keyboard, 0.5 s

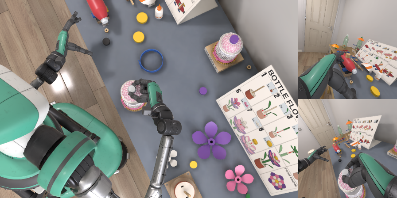R -57 1174 260, -75 62 25, 31 0 95, 10, tips 15 29 124, 15 63 126, 7 45 63, -11 43 56, -22 42 51. L -250 1234 490, 77 50 40, 33 24 -91, 96, tips 14 28 116, 25 -134 107, 4 -113 124, -13 -113 120, -28 -114 95. Base. Camera 1370, 0 98 19, 100 0 0

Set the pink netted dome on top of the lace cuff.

R> f2 x10 thumb -1 -3 0 index 0 3 1 middle 0 0 2 ring 0 0 1 little 1 -1 1
